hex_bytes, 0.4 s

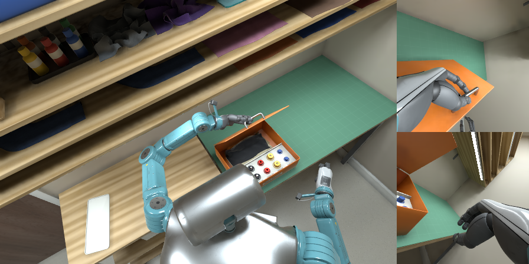R 397 1024 400, 25 82 52, 35 -58 74, 21, tips 15 29 124, 21 65 126, 4 65 125. L 98 816 576, 98 -3 -20, -15 -78 -61, 0, tips 17 -40 124, 24 -62 125, 5 -40 120. Base. Camera 1178, -13 83 55, 99 16 0

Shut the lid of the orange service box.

800800800800800800C5D80080080080080080080080080060C80F95390771A9A4FFF8008008007FA7F480A800800800800800800
